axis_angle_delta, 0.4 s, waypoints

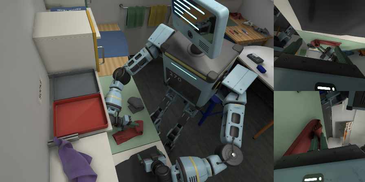R 409 -58 38, -73 50 -47, -44 19 88, 8. L 502 134 79, -36 -66 -67, 88 -48 0, 110. Base. Camera 854 272 1012, -51 -42 -75, -72 69 10

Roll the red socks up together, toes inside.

right position: -0.1 0.1 -0.2; rotation: -0.35 -0.61 0.71 2.6; gripper: 2.3
base: 0.0 0.0 0.0
